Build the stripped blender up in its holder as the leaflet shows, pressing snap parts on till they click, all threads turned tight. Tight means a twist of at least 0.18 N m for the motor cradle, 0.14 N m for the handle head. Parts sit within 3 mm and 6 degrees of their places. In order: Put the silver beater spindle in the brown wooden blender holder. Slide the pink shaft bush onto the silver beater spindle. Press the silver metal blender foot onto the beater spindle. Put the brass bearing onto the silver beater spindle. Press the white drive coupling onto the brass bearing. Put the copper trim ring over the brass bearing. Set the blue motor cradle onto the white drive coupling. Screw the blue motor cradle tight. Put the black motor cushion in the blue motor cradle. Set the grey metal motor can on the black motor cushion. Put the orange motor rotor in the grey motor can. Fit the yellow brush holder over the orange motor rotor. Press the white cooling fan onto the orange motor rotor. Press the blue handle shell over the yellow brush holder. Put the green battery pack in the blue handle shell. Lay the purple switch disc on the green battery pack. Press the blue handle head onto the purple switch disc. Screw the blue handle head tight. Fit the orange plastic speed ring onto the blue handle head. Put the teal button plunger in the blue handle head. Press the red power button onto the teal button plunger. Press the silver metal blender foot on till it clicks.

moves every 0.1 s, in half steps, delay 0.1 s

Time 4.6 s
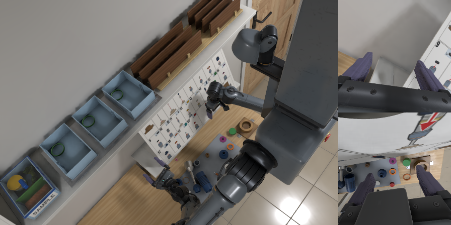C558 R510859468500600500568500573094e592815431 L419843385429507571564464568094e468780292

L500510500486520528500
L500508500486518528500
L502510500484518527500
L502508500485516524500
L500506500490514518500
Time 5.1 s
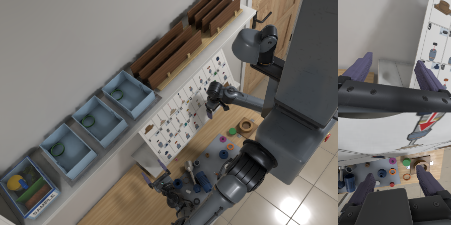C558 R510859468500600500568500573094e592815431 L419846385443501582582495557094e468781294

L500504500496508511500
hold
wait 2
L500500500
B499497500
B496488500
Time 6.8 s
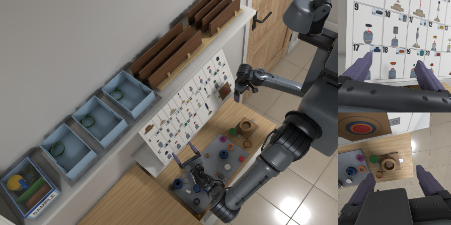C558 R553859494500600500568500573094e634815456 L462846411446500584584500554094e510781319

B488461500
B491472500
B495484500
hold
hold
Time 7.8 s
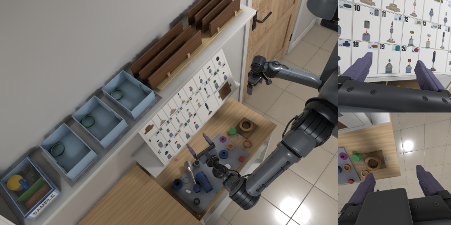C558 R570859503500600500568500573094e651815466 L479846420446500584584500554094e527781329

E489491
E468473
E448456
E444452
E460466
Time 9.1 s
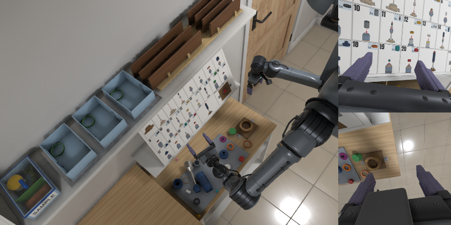C558 R570859504500600500568500573094e651815466 L479846420446500584584500554094e527781329

R500518500e500518500 L500518500e500518500
R500532500e500532500 L500532500e500532500
R500542500e500540500 L500542500e501542502
R500552500e502542499 L500552500e504550505
R500550500e502542499 L500550500e504548505
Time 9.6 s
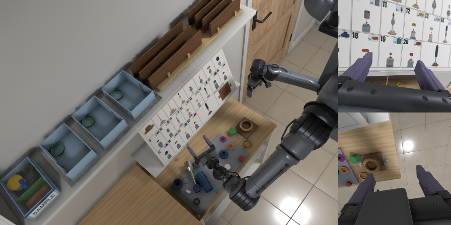C558 R570867504500600500568500573094e651821466 L479854420446500584584500554094e528788330

R500544500e500542500 L502544499e501542502
R500538500e500540500 L500538500e499540498
R500538500e500540500 L498538501e500540500
R500540500e500540500 L500540500e500540500
R500540500e500540500 L500540500e500540500
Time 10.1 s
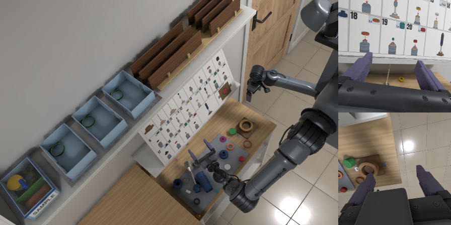C558 R570879504500600500568500573094e652833466 L479867421446500584584500554094e528800330

R500538500e500540500 L500540500e500540500
R500538500e500540500 L500538500e499538498
R500538500e500540500 L500538500e499538498
R500538500e500540500 L499540498e500538500
R500538500e500540500 L500538500e500538500
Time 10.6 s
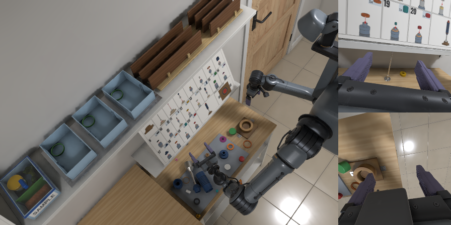C558 R570890503500600500568500573094e652844466 L479877420446500584584500554094e528811330

R500536500e500540500 L500534500e497536497
R500526500e498538501 L500526500e495528493
R500512500e498522501 L500512500
hold
hold
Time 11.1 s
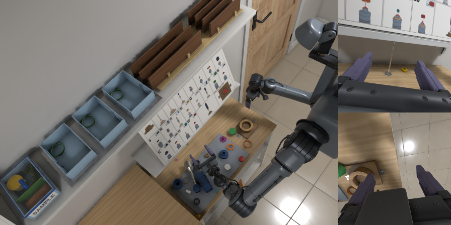C558 R570897503500600500568500573094e652854466 L479884420446500584584500554094e527819329

hold
R500502500
L500502500500500500460
L490508522500494500460
L475516549500484500460
L468522568500478500500
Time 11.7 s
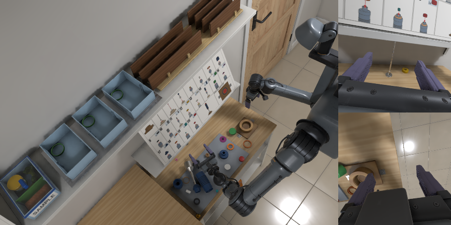C558 R570897503500600500568500573094e651853466 L476886425442499581581500558087e528823333

L467524570500476500460
L466522569499476498460
L467522566499476498469
L476516547498484501500
L491508519
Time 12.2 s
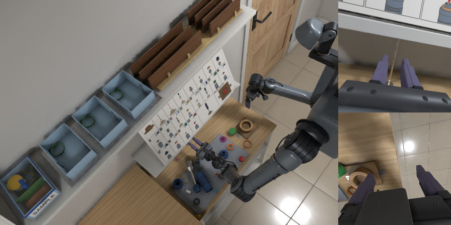C558 R570897504500600500568500573094e651853466 L468891442428499569569500572028e532833348

L497502499499498498500
hold
L501500502500500500500
hold
hold
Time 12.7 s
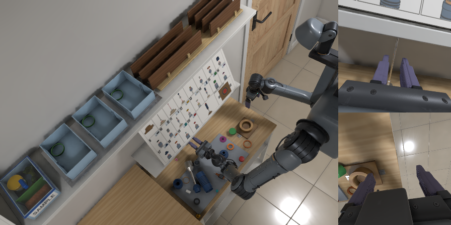C558 R570897504500600500568500573094e651853466 L468892443427500568568500573028e532835351

hold
hold
L490502508
L478504520
L466506534
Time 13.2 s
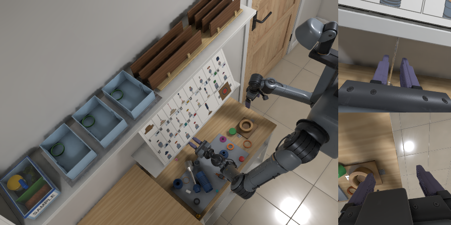C558 R570897503500600500568500573094e651853466 L466892444427500568568500573028e532835352

L462508538
L467508531
L476504521
L484502513
L489502509
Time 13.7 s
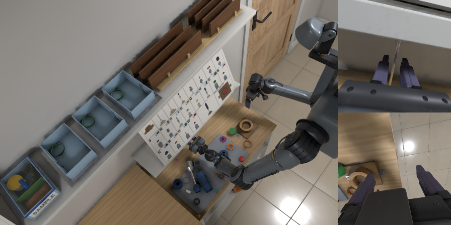C558 R570897504500600500568500573094e651853466 L457893453427500568568500573028e533837364

hold
hold
L500502500500500500473
hold
hold
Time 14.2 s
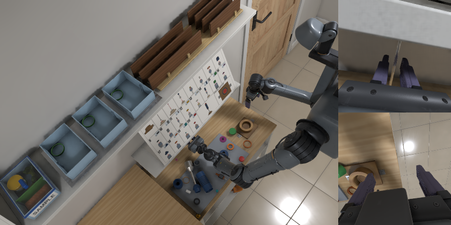C558 R570897504500600500568500573094e651853466 L457894453427500568568500573028e533838365

hold
hold
hold
hold
hold
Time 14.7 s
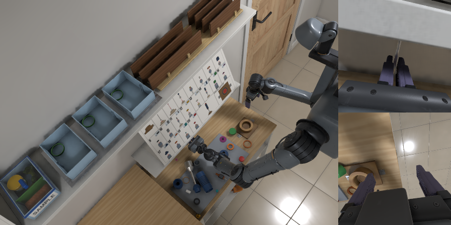C558 R570897504500600500568500573094e651853466 L457894453427500568568500573006e533838365

hold
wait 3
L506494493
L514488486
L523490477
L531496472
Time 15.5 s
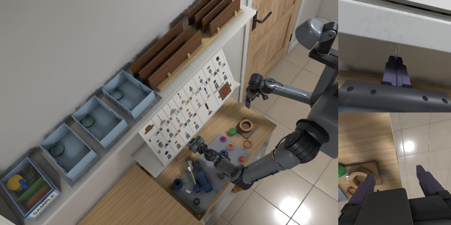C558 R570897504500600500568500573094e651853466 L458892452427500568568500573005e532837362

L536498467
L538498467e499492466
L535498466
L534498466
L536498467
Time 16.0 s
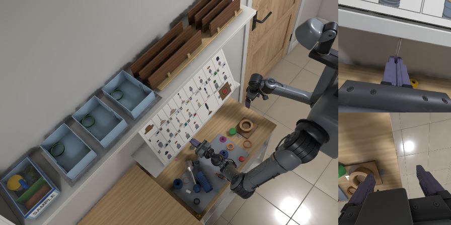C558 R570897504500600500568500573094e651853466 L468892443426500568568500574005e532835351

L534494468
L530480474
L529470481500502500500
L546470507500514500500
L571478531501526502500
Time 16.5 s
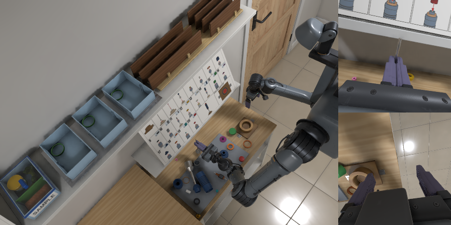C558 R570897504500600500568500573094e651853466 L477888435427500568568500573005e532831342

L589482547501534502500
L595484551500536500500
L597486550500538500500e484486502
L599486550500538500500
L599486550500538500500
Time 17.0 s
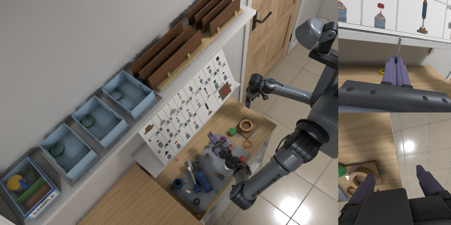C558 R570897504500600500568500573094e651853466 L503883448453500588588500547005e528826339

L601486551500540500500
L601486549500540500500
L601486549500540500500
L600486547500538500500
L603488548500538500500e483498533
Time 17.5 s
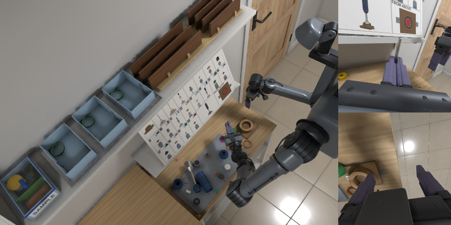C558 R570897504500600500568500573094e651853466 L528879460484500599599500516005e525825341

L602492546500538500500e485500541
L597496544500538500500
L580498536500532500500
L556500524500522500500
L530500514500512500500
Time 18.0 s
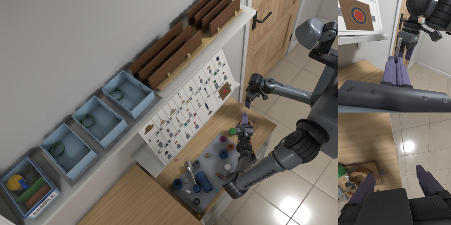C558 R570897504500600500568500573094e651853466 L556877472519500598598500481005e522825352

hold
hold
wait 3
L498500501
hold
hold
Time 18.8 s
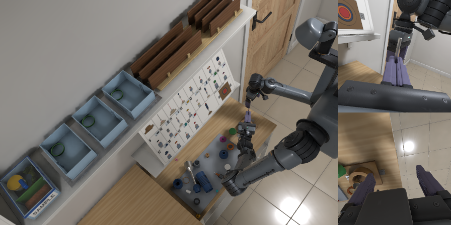C558 R570897504500600500568500573094e651853466 L558877473522500598598500478005e522825353

hold
L500508500
L500520500
L500526500498500501500
L500528500
L500526500
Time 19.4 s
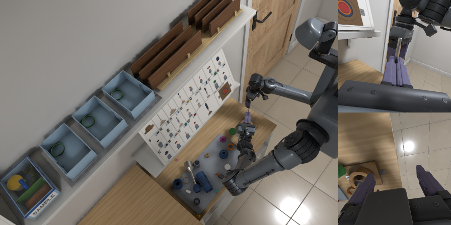C558 R570897504500600500568500573094e651853466 L558880473522500598598500478005e523827354

L500522500
L498520501
L500518500
L500516500
L500512500
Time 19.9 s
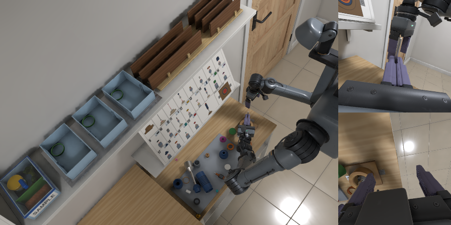C558 R570897504500600500568500573094e651853466 L558887473522501597597500478005e526830356

hold
L500504500
hold
hold
L500504500500500500515
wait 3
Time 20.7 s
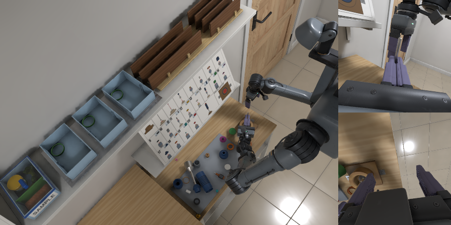C558 R570897504500600500568500573094e651853466 L557888473522500597597500478005e527831356

hold
hold
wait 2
L499498492
L495496478
L486496462501498497508
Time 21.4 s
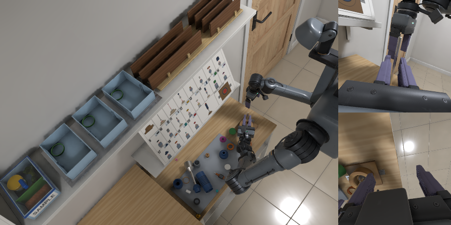C558 R570897504500600500568500573094e651853466 L557888473522500597597500478020e527831356

L478492448501496493500
L470492450504492483500
L463494463508488473500
L461496475510486468500
L460496482510486468500
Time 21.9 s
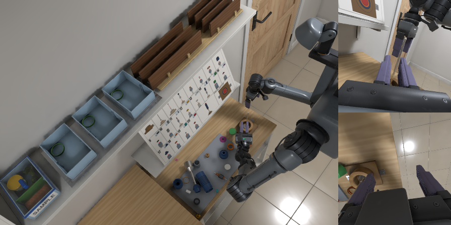C558 R570897503500600500568500573094e651853466 L551886461516495599598489483027e528829347

L460496482510486468500
L458498483512484467500
L457500481510484468500
L460498482510484468500
L458498483510484468500e526518495
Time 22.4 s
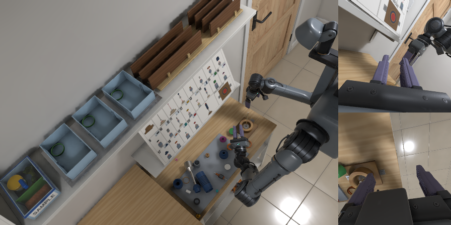C558 R570897504500600500568500573094e651853466 L539886456499483598591460494028e536835343

L457500481510486468500e524516496
L457500481510486468500e526516495
L459502480510484468500
L460504482510484468500
L460504482509484466500
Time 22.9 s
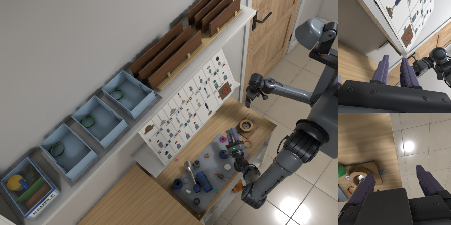C558 R570897504500600500568500573094e651853466 L527886450477476594573431501028e545840341

L457504481509484466500
L457504479510484468500
L459504480510484468500
L459506480510486468500
L459506480510486468500
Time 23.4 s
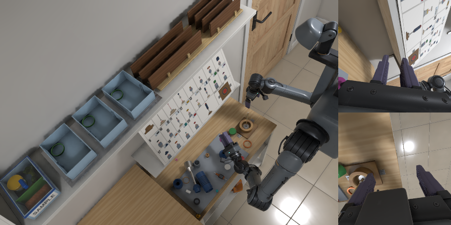C558 R570897504500600500568500573094e651853466 L516887446458478588550413502028e550842339

L459506480510484468500
L459506480510484468500
L459508480510486468500
L459508480510486468500
L461508479508484466500
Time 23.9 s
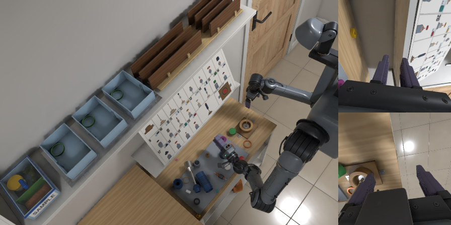C558 R570897504500600500568500573094e651853466 L505889440441485579520402497028e553842337

L461508479508484466500
L461508479510486468500
L461508479510486468500e491490489
L461508479510484468500
L461508479510484468500
